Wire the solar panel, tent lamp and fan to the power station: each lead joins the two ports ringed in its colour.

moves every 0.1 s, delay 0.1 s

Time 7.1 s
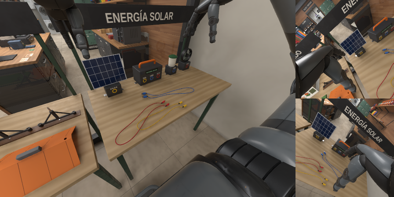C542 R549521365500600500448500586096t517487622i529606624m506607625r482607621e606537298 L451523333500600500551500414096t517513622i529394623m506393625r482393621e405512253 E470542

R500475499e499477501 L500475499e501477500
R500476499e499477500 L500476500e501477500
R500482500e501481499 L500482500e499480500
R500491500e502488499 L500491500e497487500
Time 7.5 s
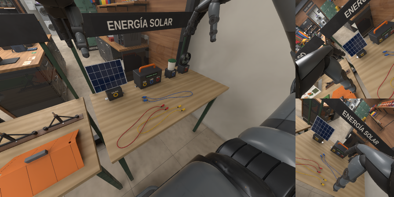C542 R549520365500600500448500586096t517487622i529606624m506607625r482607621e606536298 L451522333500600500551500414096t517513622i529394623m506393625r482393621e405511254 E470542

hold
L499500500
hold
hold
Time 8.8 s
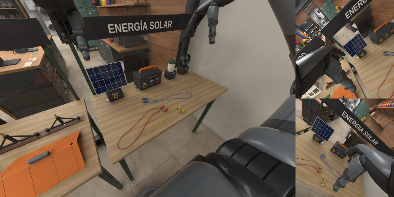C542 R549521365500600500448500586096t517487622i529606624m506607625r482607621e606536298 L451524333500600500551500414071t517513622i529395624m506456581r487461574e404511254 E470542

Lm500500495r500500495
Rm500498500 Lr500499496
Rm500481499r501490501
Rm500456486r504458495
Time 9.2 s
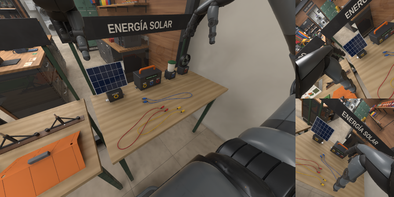C542 R549522365500600500448500586096t517487622i529606624m506602625r482605621e606536298 L451524333500600500551500414071t517513622i529395624m506456575r487460567e404511254 E470542

Ri500499500m500444464r505436468
Rm500456457r504446448
Rm500479467r501474452
hold
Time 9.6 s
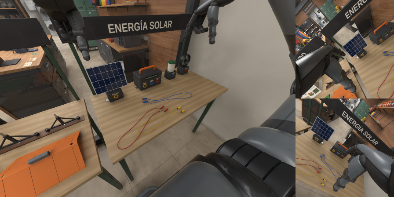C542 R549521365500600500448500586072t517487622i529605624m506546587r487540583e606536298 L451524333500600500551500414071t517513622i529395624m506456575r487460567e404511254 E470542

Rm500498493r500500492
Rm500500495r500500497
B500500498
B500500493
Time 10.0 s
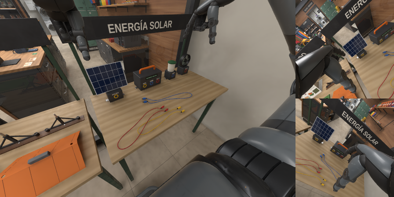C542 R549521365500600500448500586071t517487622i529605624m506543576r487540567e606536298 L451524333500600500551500414071t517513622i529395624m506456575r487460567e404511254 E470542

B500500484
B500500475
L502500500 B500500468
R502500499 B500500462
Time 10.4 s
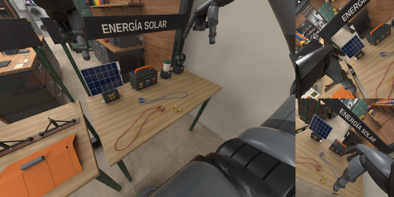C542 R549521365500600500448500586071t517487622i529605624m506544575r487540566e606536299 L451524333500600500551500414071t517513622i529395624m506456575r487460567e404511252 E470542

R502500499 B500500456
L501499500 B500500449
B500500444
L501500500 B500500438
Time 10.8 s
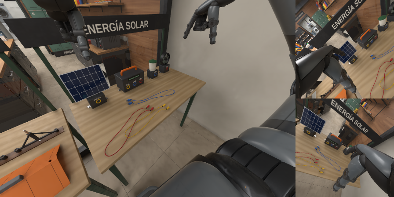C542 R549521365500600500448500586071t517487622i529605624m506544575r487540566e605536300 L451524333500600500551500414071t517513622i529395624m506456575r487460567e404511252 E470542

B500500434
B500500428
B500500425
R501500499 B500500422
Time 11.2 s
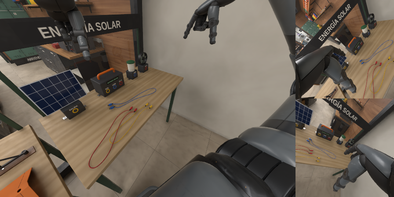C542 R549522365500600499448500586071t517487622i529605624m506544575r487540566e604536300 L451524333500600500551500414071t517513622i529395624m506456575r487460567e404511251 E470542

B500500419
B500500417
B500500417
B500500416
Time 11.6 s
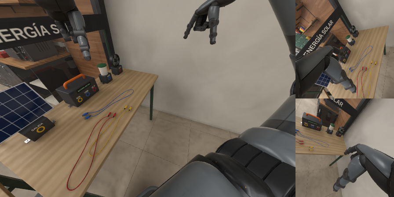C542 R550522365500600499448500586071t517487622i529605624m506544575r487540566e604537301 L451524333500600500551500414071t517513622i529395624m506456575r487460567e404511251 E470542

R500499499 B500500416
B500500418
B500500420
B500500422
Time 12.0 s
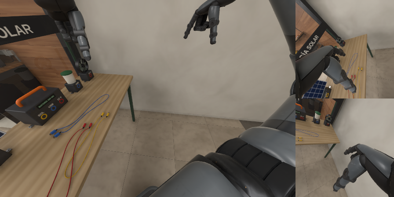C542 R550522365500600499448500586071t517487622i529605624m506544575r487540566e604537301 L451524333500600500551500414071t517513622i529395624m506456575r487460567e403511251 E470542

B500500425
B500500429
B500500434
B500500438
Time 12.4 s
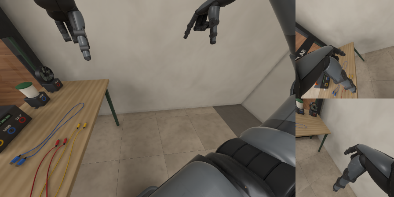C542 R550522365500600500448500586071t517487622i529605624m506544575r487540566e604537300 L451524333500600500551500414071t517513622i529395624m506456575r487460567e404511251 E470542

R499500500 B500500444
B500500451
B500500457
R498499500 B500500463
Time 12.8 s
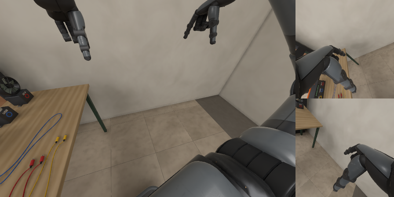C542 R550522365500600500448500586071t517487622i529605624m506544575r487540566e605537299 L451524333499600500551500414071t517513622i529395624m506456575r487460567e404511252 E470542

B500500470
B500500478
L498500499 B500500485
R498500500 B500500492
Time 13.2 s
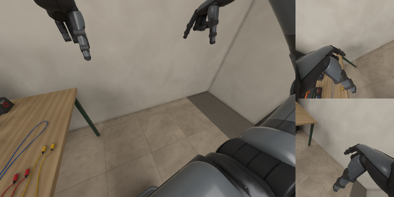C542 R549521365500600500448500586071t517487622i529605624m506544575r487540566e606536298 L451524333499600500551500414071t517513622i529395624m506456575r487460567e404511253 E470542

B502500498
B508500501
R499500500 B516500501
B523500501
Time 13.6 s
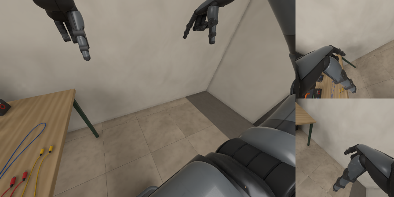C542 R549521365500600500448500586071t517487622i529605624m506544575r487540566e606536298 L451524333499600500551501414071t517513622i529395624m506456575r487460567e404511254 E470542

B531500500
B538500500
B545500500
B550500500
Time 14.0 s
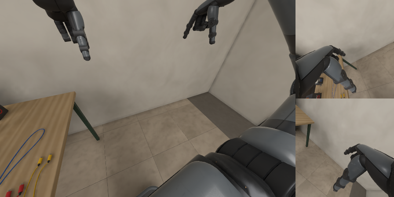C542 R549521365500600500448500586071t517487622i529605624m506544575r487540566e607536296 L451524333499600500551500414071t517513622i529395624m506456575r487460567e405511252 E470542

B555500500
B560500500
B564500500
B567500500
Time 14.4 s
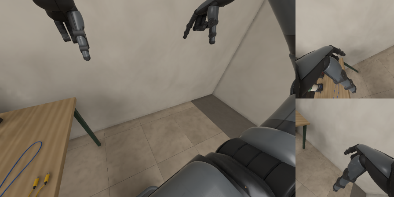C542 R549521365500600500448500586071t517487622i529605624m506544575r487540566e608536295 L451524333499600500551500414071t517513622i529395624m506456575r487460567e406511251 E470542

B569500500
B570500499
B570500499
B571500500
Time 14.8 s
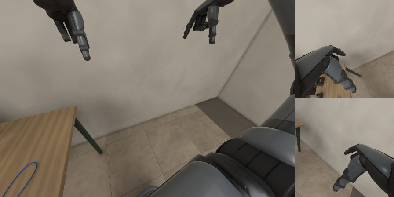C542 R549522365500600500448500586071t517487622i529605624m506544575r487540566e609536294 L451524333500600500551500414071t517513622i529395624m506456575r487460567e406511250 E470542

B569500500
B567500500
B564500500
B560500500
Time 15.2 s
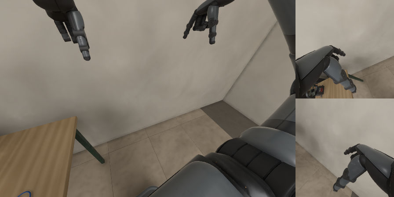C542 R549522365500600499448500586071t517487622i529605624m506544575r487540566e609536294 L451524333500600500551500414071t517513622i529395624m506456575r487460567e406511250 E470542

B555500500
B550500499
B544500499
B538500500
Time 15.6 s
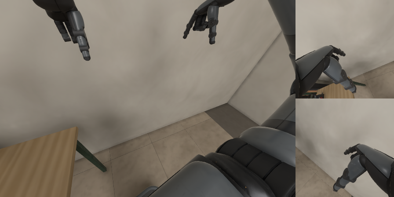C542 R549522365500600499448501586071t517487622i529605624m506544575r487540566e608536295 L451524333500600500551500414071t517513622i529395624m506456575r487460567e406511251 E470542

B530500500
B523500500
B516500500
B508500500
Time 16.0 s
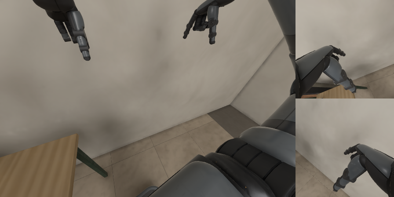C542 R549522365500600499448501586071t517487622i529605624m506544575r487540566e607536296 L451524333500600500551500414071t517513622i529395624m506456575r487460567e405511252 E470542

B502500502
B499500506
B499500513
B500500521
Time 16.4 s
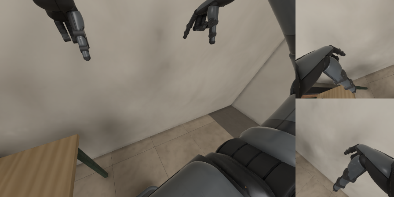C542 R549521365500600500448500586071t517487622i529605624m506544575r487540566e606536298 L451524333499600500551500414071t517513622i529395624m506456575r487460567e404511254 E470542

B500500528
R497500502 L497501501 B500500534
B500500539
L499499498 B500500544
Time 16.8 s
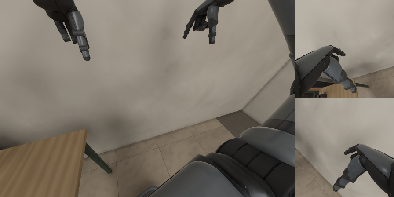C542 R549522365500600499448500586071t517487622i529605624m506544575r487540566e608536296 L451524333500600500551500414071t517513622i529395624m506456575r487460567e405511255 E470542

B500500549
R499500499 B500500554
B500500560
B500500564
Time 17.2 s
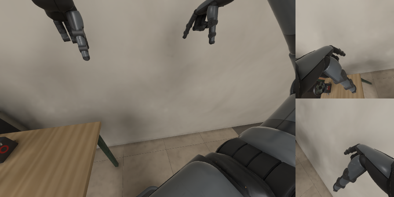C542 R549522365500600500448500586071t517487622i529605624m506544575r487540566e608536296 L451524333499600500551500414071t517513622i529395624m506456575r487460567e405511256 E470542

B500500569
R499499499 B500500572
B500500575
L499500499 B500500577
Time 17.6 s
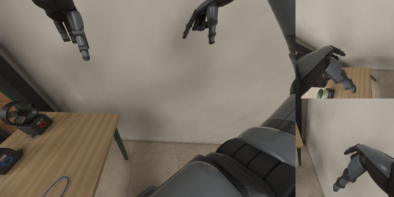C542 R549521365500600499448500586071t517487622i529605624m506544575r487540566e608536295 L451524333500600500551500414071t517513622i529395624m506456575r487460567e405511256 E470542

B500500580
B500500583
R499500500 B500500585
B500500585
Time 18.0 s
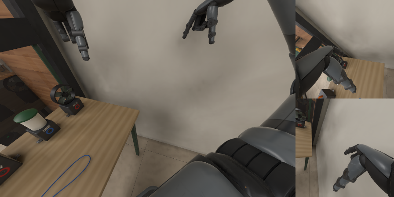C542 R548522365500600499448500586071t517487622i529605624m506544575r487540566e609536294 L450524332500600500551500414071t517513622i529395624m506456575r487460567e405511257 E470542

B500500585
B500500585
B500500585
B500500584
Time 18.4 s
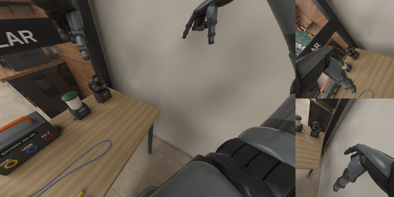C542 R548522365500600499448500586071t517487622i529605624m506544575r487540566e609536295 L450524332500600500551500414071t517513622i529395624m506456575r487460567e405511257 E470542

B500500581
B500500580
B500500576
R501499499 B500500573
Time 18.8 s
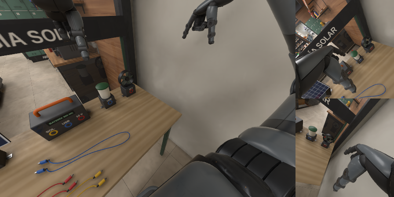C542 R548522365500600499448500586071t517487622i529605624m506544575r487540566e609536295 L450524332500600500551500414071t517513622i529395624m506456575r487460567e405511256 E470542

B500500569
B500500566
B500500561
B500500557
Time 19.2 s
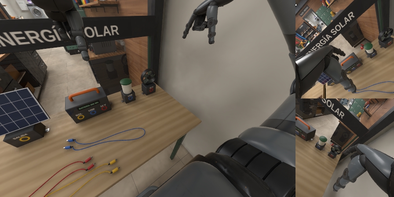C542 R548521365500600499448500586071t517487622i529605624m506544575r487540566e608536296 L450524332500600500551500414071t517513622i529395624m506456575r487460567e405511256 E470542

R501500499 L501499500 B500500551
B500500545
B500500540
B500500534
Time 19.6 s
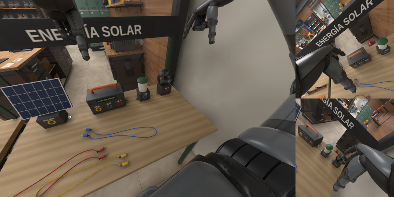C542 R549521365500600500448500586071t517487622i529605624m506544575r487540566e608536296 L451524333500600500551500414071t517513622i529395624m506456575r487460567e405511255 E470542

R501500500 L501500500 B500500528
B500500521
L501500500 B500500516
R502500499 B500500509
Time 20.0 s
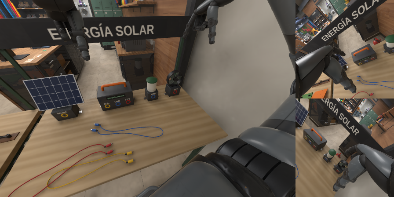C542 R549521365500600500448500586071t517487622i529605624m506544575r487540566e607536297 L451524333500600500551500414071t517513622i529395624m506456575r487460567e405511254 E470542

L501500500
hold
hold
hold
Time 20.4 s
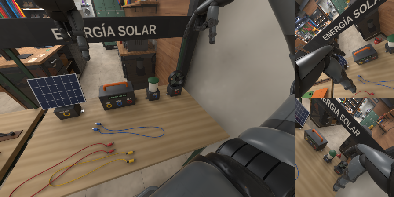C542 R549521365500600500448500586071t517487622i529605624m506544575r487540566e606536298 L451524333500600500551500414071t517513622i529395624m506456575r487460567e404511254 E470542

hold
hold
E512512
E534535
E557557
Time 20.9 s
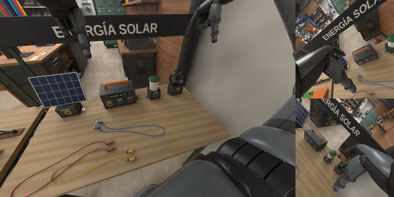C544 R552521364500600500451500587071t517487622i529605624m506544575r487540566e608536295 L454524334500600500549500413071t517513622i529395624m506456575r487460567e405510256 E471543

E564564
E549548
hold
hold
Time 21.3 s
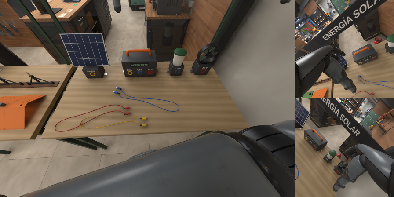C557 R583517351500600500473500596071t517487622i529605624m506544575r487540566e620532271 L479519345500600500526500404071t517513622i529395624m506456575r487460567e414506281 E485557

hold
hold
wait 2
Rt500502500i499496501
Rt500507502i499488502
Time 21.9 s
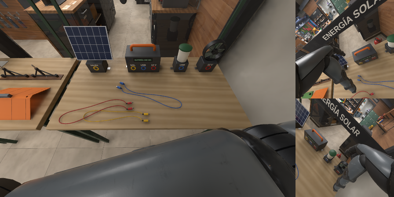C558 R585516349500600500475500597071t517487622i529605624m506544575r487540566e621531268 L482519346500600500524500403071t517513622i529395624m506456575r487460567e415506283 E486558

Rt500512502i498484501
Rt500514501i499486500
Ri499489500
Rt500505499i499489500
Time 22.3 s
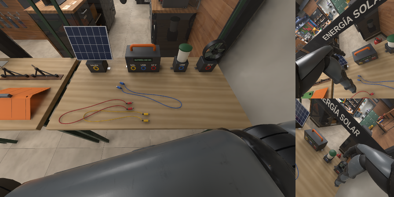C558 R585516349500600500475500597049t517500625i527588625m506544575r487540566e621531268 L482519346500600500524500403071t517513622i529395624m506456575r487460567e415506283 E486558

Rt500504498i499487500
Rt500509500i499488500
Rt500512500i499488500
Rt500512500i500493500
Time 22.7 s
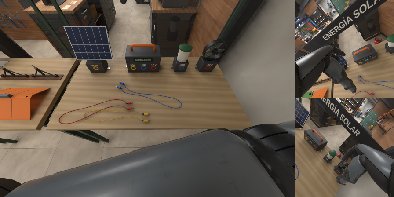C558 R585516349500600500475500597034t517508624i526574625m506544575r487540566e621531268 L482519346500600500524500403071t517513622i529395624m506456575r487460567e415506283 E486558

Rt500509500i500495500
Rt500509500i500496500
Rt500509500
Rt500501500i500497500
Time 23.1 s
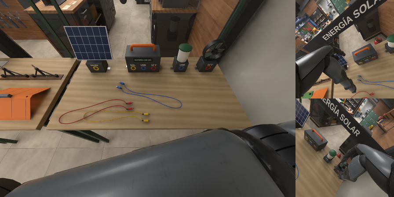C558 R585516349500600500475500597019t517520624i525567625m506544575r487540566e621531268 L482519346500600500524500403071t517513622i529395624m506456575r487460567e415506283 E486558

Rt500508498i499490497m500500498r500500499
Rt500503500i500501500m500500501r500500501
Rt500505499i500497499m500500501r500501500
Rt501511498i499492497m500500498r500501498
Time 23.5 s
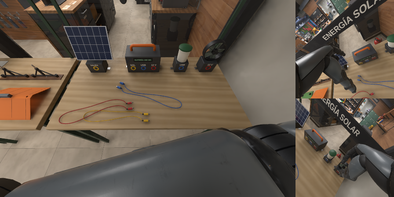C558 R585516349500600500475500597010t517526623i525562624m506544574r487540566e621531268 L482519346500600500524500403071t517513622i529395624m506456575r487460567e415506283 E486558

Rt500501501i500503501m500501500r500501500
Rm500500501r500499501
Rm500500502
hold
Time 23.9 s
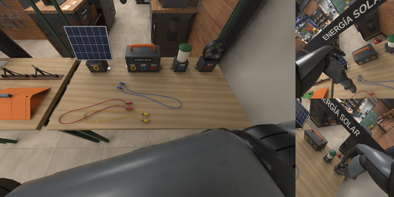C558 R585516349500600500475500597009t517528624i525564625m506544575r487540567e621531268 L482519346500600500524500403071t517513622i529395624m506456575r487460567e415506283 E486558

Rt500499500
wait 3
R501501500
R502503501500499499500
R505507504500498498500
R508511506501496498500e502508501
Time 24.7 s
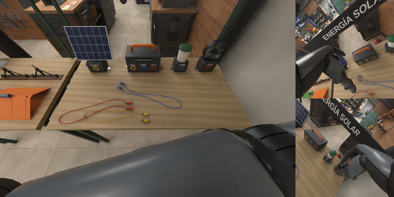C558 R586517349500600500474500597011t517527624i525566625m506544575r487540567e621531268 L482519346500600500524500403071t517513622i529395624m506456575r487460567e415506283 E486558

R510516508501495497500e502511503
R511520511501493496500e502513504
R512525513500492495500e502514504
R511529515500490494500e502518505
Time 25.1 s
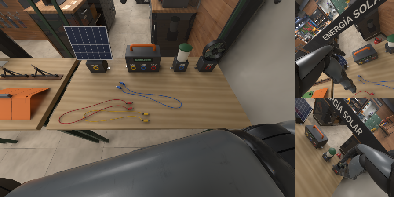C558 R590523353505600501467501594011t517527624i525566625m506544575r487540567e622536269 L482519346500600500524500403071t517513622i529395624m506456575r487460567e415506283 E486558

R508533517501487493500e501520508
R504537519501485493500e500522510
R499541521501483492500e499525511
R492543524502481491500e497525515
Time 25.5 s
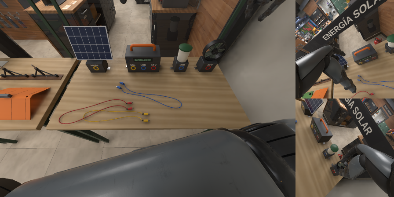C558 R594538361514599503450504587011t517527624i525566625m506544575r487540567e623544272 L482519346500600500524500403071t517513622i529395624m506456575r487460567e415506283 E486558

R485544525502479491500e494524519
R477544526502476491500e492526520
R469542525503474490500e489523524
R461540524504473490500e487520525
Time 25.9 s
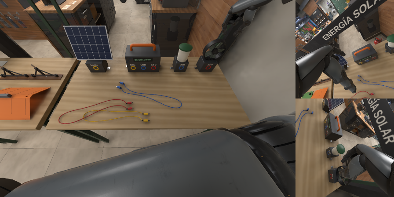C558 R589557372525596512426511567011t517527624i525566625m506544575r487540567e620555280 L482519346500600500524500403071t517513622i529395624m506456575r487460567e415506283 E486558

R456537522505473490500e486519524
R451533520506472490500e484516525
R448529517506472490500e483514524
R447524513506473490500e482510524
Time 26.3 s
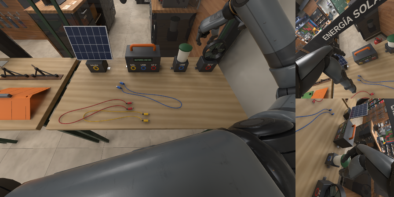C558 R570573382531590531408521532011t517527624i525566625m506544575r487540567e614562291 L482519346500600500524500403071t517513622i529395624m506456575r487460567e415506283 E486558

R448521510507473491500e482508522
R451517507507475491500e483505520
R456513504506479492500e485502517
R461511502506481493500e486501515
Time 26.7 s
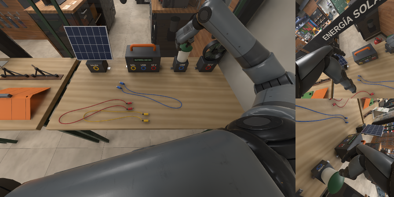C558 R547583388528581551406534497011t517527624i525566625m506544575r487540567e606566301 L482519346500600500524500403071t517513622i529395624m506456575r487460567e415506283 E486558

R467508501505484495500e488501512
R475505500504488496500e491500509
R483503499502492497500
R492502499501496499500
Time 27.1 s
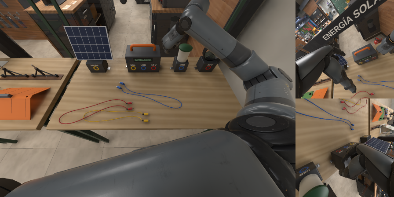C558 R532586389521575563413544477011t517527624i525566625m506544575r487540567e600566307 L482519346500600500524500403071t517513622i529395624m506456575r487460567e415506283 E486558

R498501500
hold
R501500500500500500500
hold
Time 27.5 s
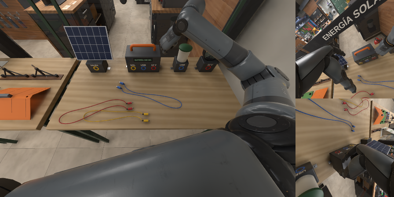C558 R530587389520574564414545475011t517527624i525566625m506544575r487540567e599567308 L482519346500600500524500403071t517513622i529395624m506456575r487460567e415506283 E486558

hold
R497500499501498500500
R490501499502495498500
R482503499502492497500e493498507
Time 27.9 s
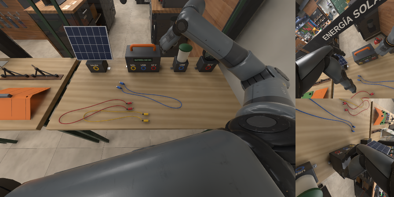C558 R529587389518573565415545473011t517527624i525566625m506544575r487540567e599567308 L482519346500600500524500403071t517513622i529395624m506456575r487460567e415506283 E486558

R474505499504488495500e491497509
R467506497506484493500e488497511
R459507494507480492500e484496514
R453508492508476491500e480495516
